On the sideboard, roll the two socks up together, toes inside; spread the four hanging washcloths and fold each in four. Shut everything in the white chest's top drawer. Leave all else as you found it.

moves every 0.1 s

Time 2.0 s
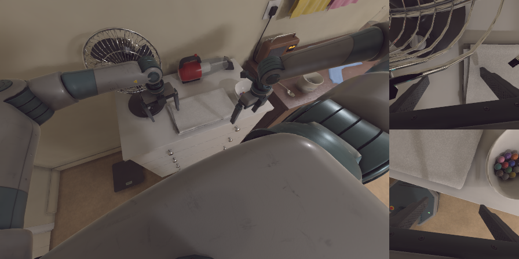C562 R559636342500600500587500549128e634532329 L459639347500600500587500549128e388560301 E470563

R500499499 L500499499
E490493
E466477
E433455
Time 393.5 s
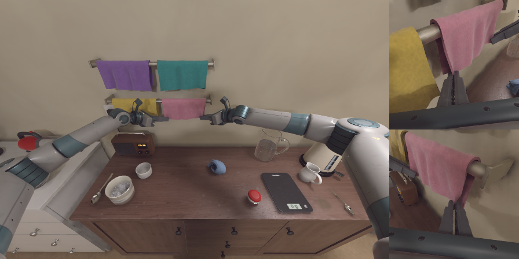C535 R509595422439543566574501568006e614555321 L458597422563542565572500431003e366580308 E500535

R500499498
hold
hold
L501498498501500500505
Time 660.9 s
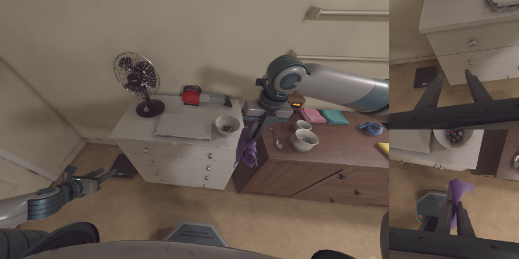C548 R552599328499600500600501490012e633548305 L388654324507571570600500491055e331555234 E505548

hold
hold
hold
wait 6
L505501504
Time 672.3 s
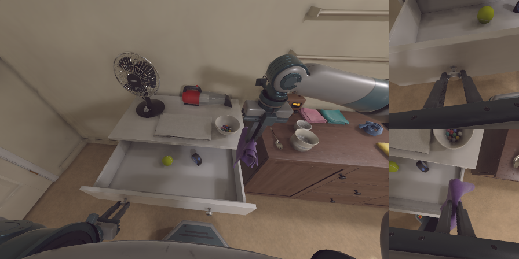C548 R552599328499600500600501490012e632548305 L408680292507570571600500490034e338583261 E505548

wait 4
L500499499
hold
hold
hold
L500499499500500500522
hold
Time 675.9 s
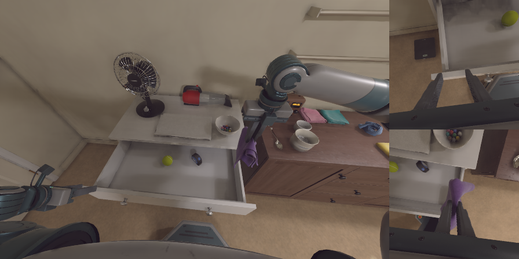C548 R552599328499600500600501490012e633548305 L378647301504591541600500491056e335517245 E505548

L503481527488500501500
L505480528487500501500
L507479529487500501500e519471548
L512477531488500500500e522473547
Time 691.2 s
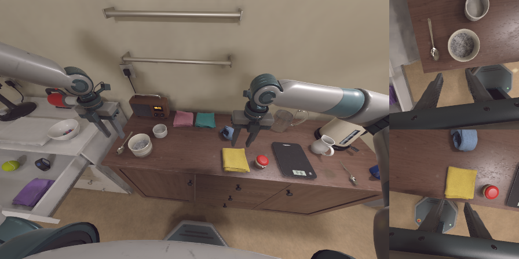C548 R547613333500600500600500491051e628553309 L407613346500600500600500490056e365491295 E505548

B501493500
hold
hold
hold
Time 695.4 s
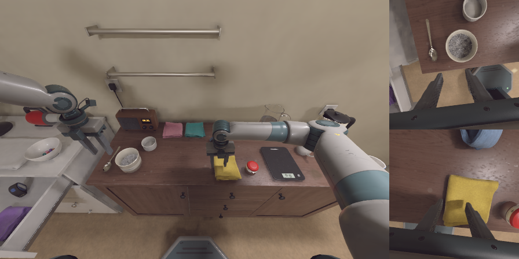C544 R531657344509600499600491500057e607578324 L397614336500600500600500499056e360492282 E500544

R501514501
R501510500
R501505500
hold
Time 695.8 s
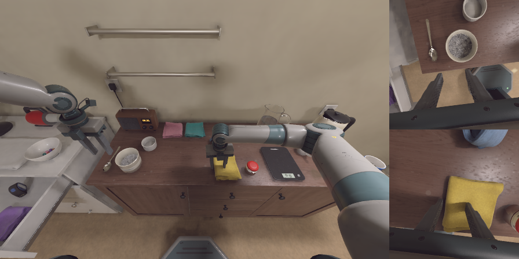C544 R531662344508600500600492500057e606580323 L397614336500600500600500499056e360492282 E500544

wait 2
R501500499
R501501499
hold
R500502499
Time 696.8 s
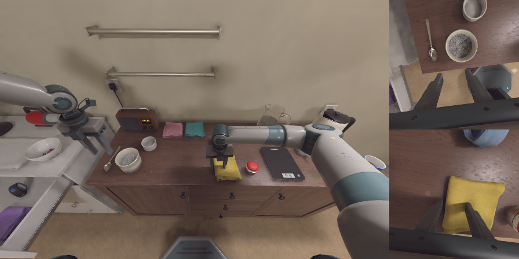C544 R531663345509600500600491500057e606581323 L397615336500600500600500499056e360492282 E500544

hold
R500501499
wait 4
R501501499
hold
hold
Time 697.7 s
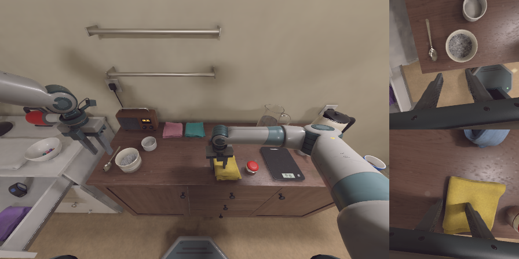C544 R531664345509600500600491500057e606582323 L397615336500600500600500499056e360492282 E500544

hold
R500501499
hold
hold
R501501499
hold
hold
R500501499500500500497
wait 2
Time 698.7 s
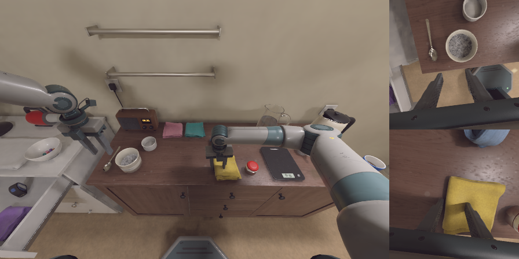C544 R531664345510600500600490500054e605582323 L397615336500600500600500499056e360492282 E500544

R500501499500500501497
hold
R500501499500500501497
hold
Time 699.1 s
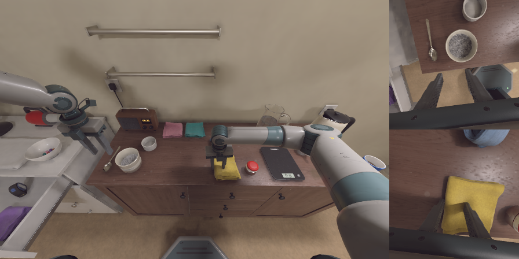C544 R531664345509600500600491500048e605582323 L397614336500600500600500499056e360492282 E500544

R500501499500500501497
hold
R500501499500500501497
hold
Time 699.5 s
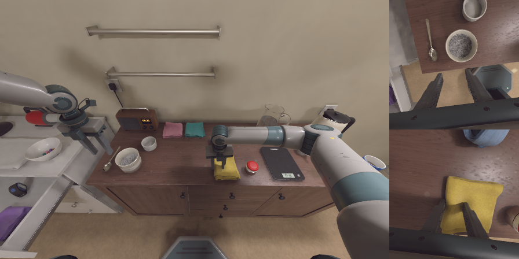C544 R531664345509600500600491499043e605582323 L397614336500600500600500499056e360492282 E500544

R500501499500500501497
hold
R500501499500500501497
hold
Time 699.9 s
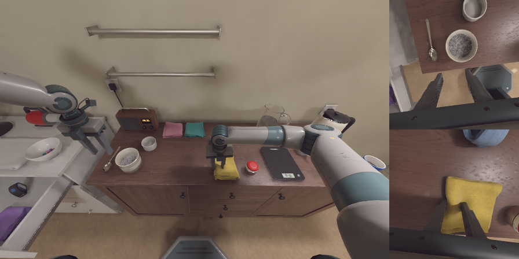C544 R531664345509600500600491499038e606582323 L397614336500600500600500499056e360492282 E500544

R500501499500499501497
hold
R500501498500500501497
hold
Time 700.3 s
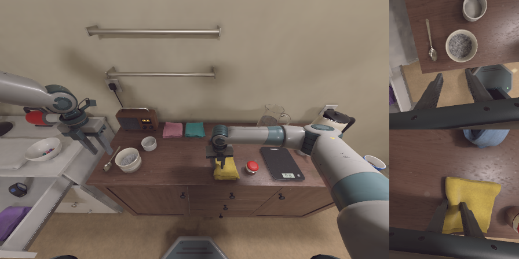C544 R531663345509600500600491500033e606582323 L397614336500600500600500499056e360492282 E500544

R500502498500500501497
hold
R499501499500500500497
hold
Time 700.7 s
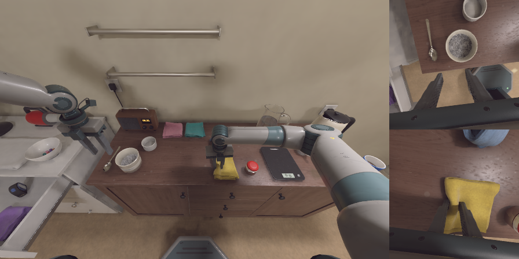C544 R531663345509600500600491500028e606582323 L397614336500600500600500499056e360492282 E500544

R499501499500500501497
hold
R500501498500500501497
hold
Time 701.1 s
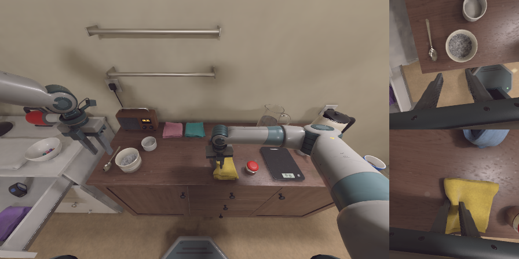C544 R531663345509600500600491499024e606582323 L397614336500600500600500499056e360492282 E500544

R500502498500500501497
hold
R500501498500500501497
hold
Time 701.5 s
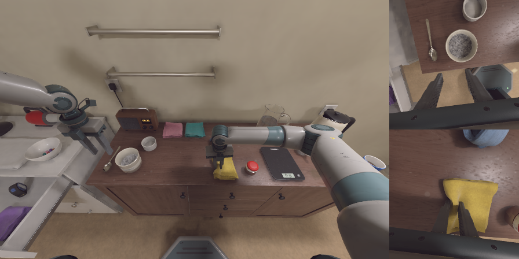C544 R531663345509600500600491499020e606582323 L397614336500600500600500499056e360492282 E500544

hold
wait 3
R500501499500499500494
hold
R500502499500500500494
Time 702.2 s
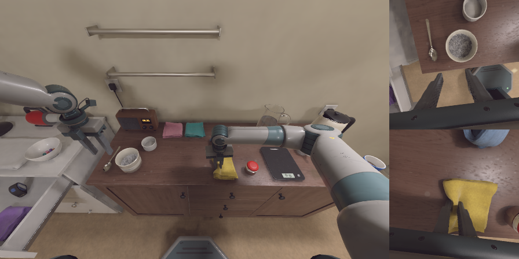C544 R531663345509600500600491500016e606581323 L397614336500600500600500499056e360492282 E500544

hold
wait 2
R500502498500500501495
hold
R500502498500499501504
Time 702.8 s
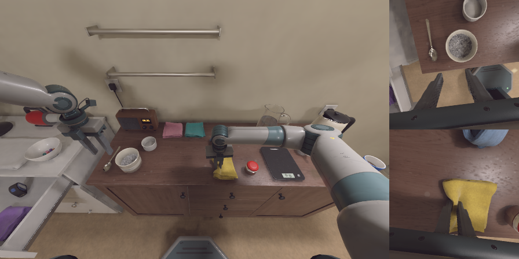C544 R531663345509600501600491499014e606582323 L397614336500600500600500499056e360492282 E500544

hold
hold
R501494499499500502500
R502488499499500504500
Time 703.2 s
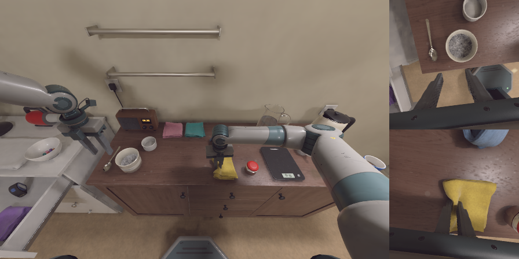C544 R531662345508600500600492500013e606581323 L397615336500600500600500499056e360492282 E500544

R504479498499500506500
R506473498499500507500
R509468498500500506500
R512468499500500504500
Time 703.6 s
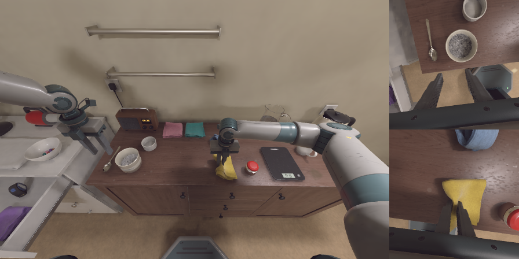C544 R533653344501600500600499500013e613577320 L397614336500600500600500499056e360492282 E500544

R514468498
R515469499
R515469498
R515469497
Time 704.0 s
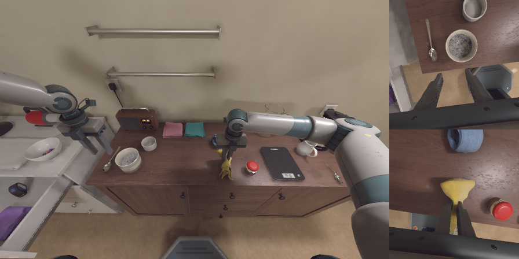C544 R538642344500600500600500500013e619571318 L397614336500600500600500499056e360492282 E500544

R513469496e510479497
R511468494
R510468492
R508468490
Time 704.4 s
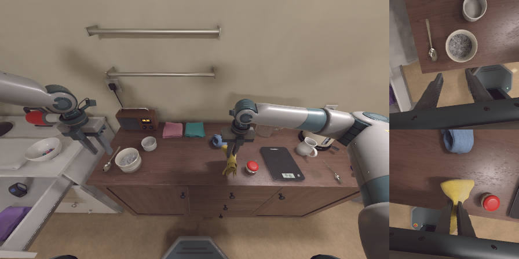C544 R542630342500600500600500500013e623564316 L397614336500600500600500499056e360492282 E500544

R507468489
R507467490
R507468490
R507468490
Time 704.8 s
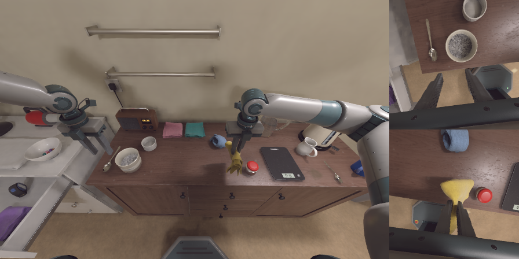C544 R545619339500600500600500500013e626558315 L397614336500600500600500499056e360492282 E500544

R507468489
R507469489
R506474491
R504480493
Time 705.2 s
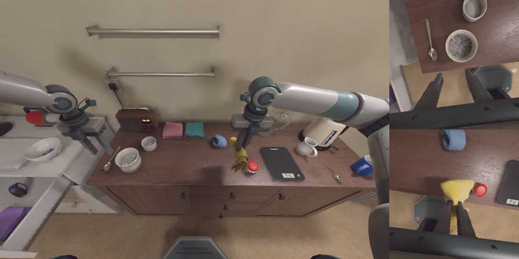C544 R547608336500600500600500500013e628552313 L397614336500600500600500499056e360492282 E500544

R503489496
hold
hold
hold
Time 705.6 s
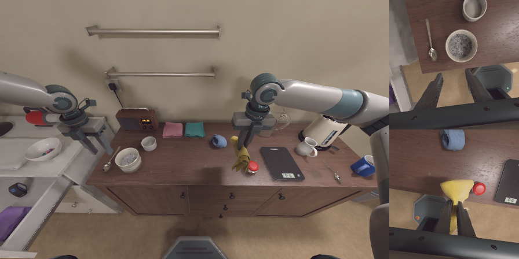C544 R547607335500600500600500500013e628550313 L397614336500600500600500499056e360492282 E500544

R500499499
hold
R499499499
hold
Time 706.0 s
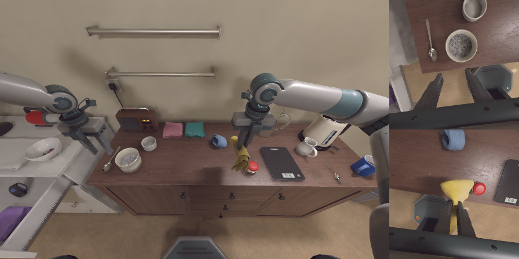C544 R547607335500600500600500500013e628550313 L397614336500600500600500499056e360492282 E500544

hold
hold
hold
hold
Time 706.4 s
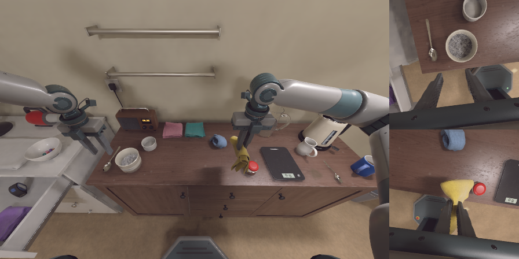C544 R547607335500600500600500500013e628550313 L397614336500600500600500499056e360492282 E500544

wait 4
L500499499
L498498499
L496497498501499500500
L493496498501498500500
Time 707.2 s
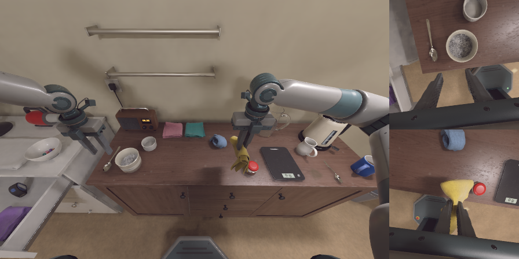C544 R547607335500600500600500500013e628550313 L396614336500600500600500500056e359492281 E500544

L491495498501497500500
L488494497501496501500
L485493497502495501500
L483493496502494501500
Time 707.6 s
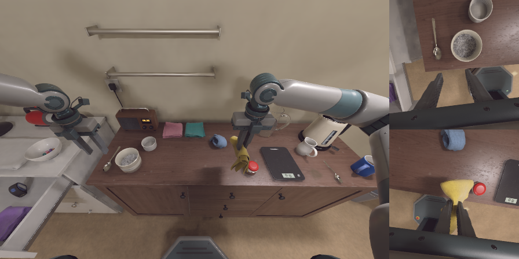C544 R547607335500600500600500500013e628550313 L392613336500600502600500504056e357492277 E500544

L482492495502494500500
L480492494502494500500e487506480
L479492494502493500500e485509479
L478493493502492500500
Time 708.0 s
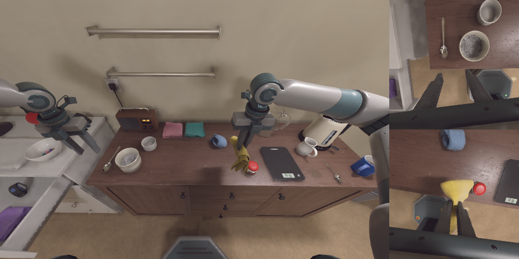C544 R547607335500600500600500500013e628550313 L385610334500600504599500512056e352493269 E500544

L478494492503492499500
L478495490503492499500e485511474
L478496489502491499500e484514474
L479497489502491498500e484517475
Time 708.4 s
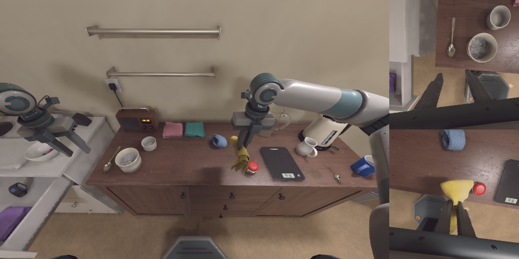C544 R547607335500600500600500500013e628550313 L377608332501600508597497523056e346498259 E500544

L480499489502491498500e484519475
L482501489502491497500e484522475
L484504489501491497500e485524477
L487506489501491496500e485528478
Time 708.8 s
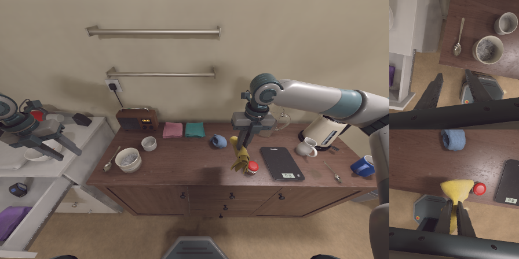C544 R547607335500600500600500500013e628550313 L370609328504599510594493534056e340506249 E500544

L490508490501492496500e485531479
L494509491502493495500e486534480
L498511493501493495500e487537484
L502513495501494495500e488540488
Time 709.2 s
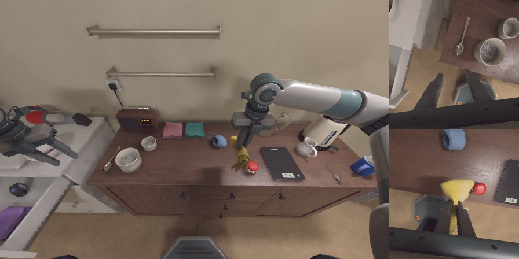C544 R547607335500600500600500500013e628550313 L367613326509599513590486542056e335517241 E500544

L505515497500495494500e489543493
L509515500500496494500e490545497
L514515502500497494500e491547499
L518515505500498494500e493547504
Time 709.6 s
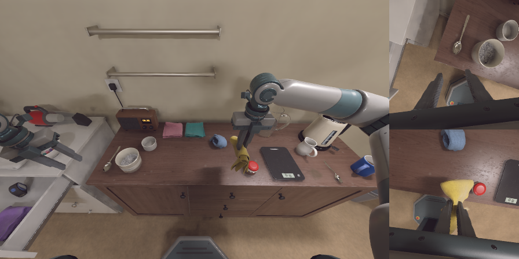C544 R547607335500600500600500500013e628550313 L369618326516598514586479547056e331532238 E500544

L522514508500499494500e495547509
L524513511500500495500e496546515
L527512514500501495500
Re500500501 L530510516500503496500e501542523
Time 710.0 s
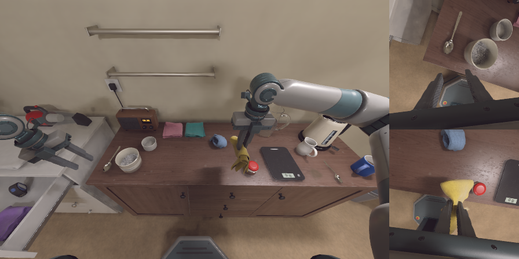C544 R547607335500600500600500500013e628550313 L377623330523596514584473548056e330547242 E500544

L533508517500503496500e503539527
Re500498500 L535505519501504497500e506534532
L536503520501505498500e507531533
L537500521501506499500e509526537
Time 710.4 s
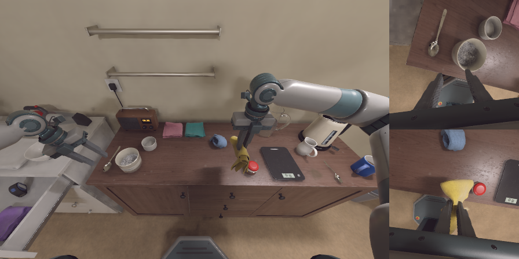C544 R547607335500600500600500500013e628550313 L389626336528595513585470543056e332560252 E500544

L538499521501507499500e511521540
L538497522501507500500e513518542
L538494521501508501500e514512543
L537492521502508502500e515509542
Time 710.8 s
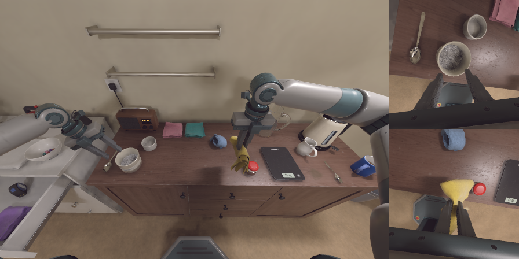C544 R547607335500600500600500500013e628550313 L403626344529595511588469535056e336566266 E500544

L535491520502508503500e516504542
L534489519502508504500e518501543
L533488518503508505500e518497541
L531486518503508506500e519493541
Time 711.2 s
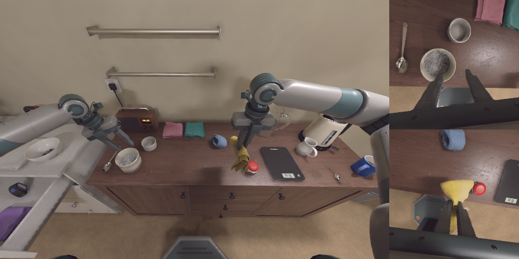C544 R547607335500600500600500500013e628550313 L415623352526596510593472525056e342567281 E500544

L529486516503508506500e519491538
L526485516503508506500e519488536
L524484514503507507500e518485533
L522484513503507507500e518483531
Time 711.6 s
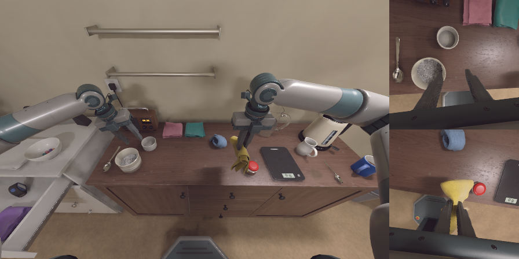C544 R547607335500600500600500500013e628549313 L425618357519597511597479515056e349562294 E500544

L520484512504506507500e518484528
L517484511504505507500e519485526
L516484510504505507500e518484524
L514485509503505506500e516483521
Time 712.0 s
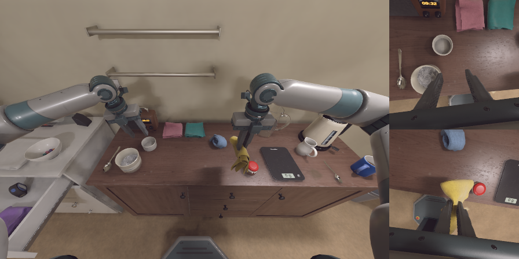C544 R547607335500600500600500500013e628550313 L431613362511598515599487507056e355557303 E500544

L512486508503504506500e514484518
L510486508503503506500e513483516
L509487507503503505500e513485515
L507489505502502505500e511489512
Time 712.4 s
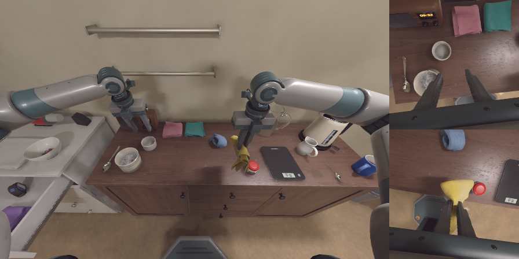C544 R547606335500600500600500500013e628549313 L435607365505598518600495502056e360549309 E500544

L505491504502502504500e510491510
L504492503502501503500e507491507
L503493502502501503500
L503495501
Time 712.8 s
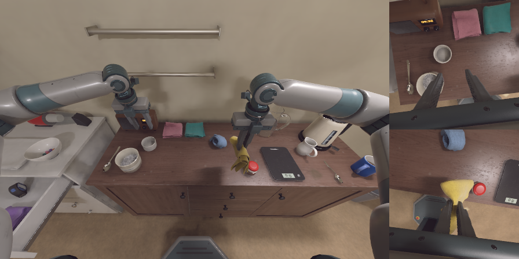C544 R547607335500600500600500500013e628550313 L437605367501598520600499501056e362547311 E500544

hold
L501498500
hold
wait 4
L499499498
